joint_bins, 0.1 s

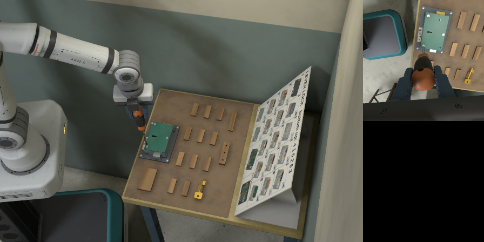R joints -1 5 119 0 57 -86, 460 3 234, -1 0 -100, 100 -7 -1, 32. Torso joints 516. Base. Camera 645 -918 1544, -4 56 -83, 100 -6 -8

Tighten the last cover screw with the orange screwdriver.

128 129 129 128 126 127 1 128 128 128 128
